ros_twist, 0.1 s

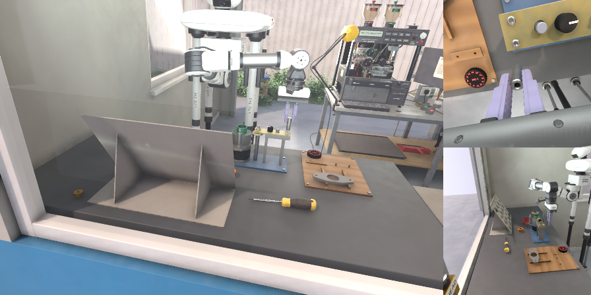R 541 354 177, 1 1 -100, 4 -100 -1, 15. Base. Camera 1575 303 517, -89 -18 -43, -22 97 4

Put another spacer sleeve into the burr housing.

twist: {linear: {x: -0.009, y: -0.270, z: 0.067}, angular: {x: 0.00, y: 0.00, z: 0.00}}
gripper: {position: 0.000}
cmd_vel: {linear: {x: 0.000, y: 0.000}, angular: {z: 0.00}}
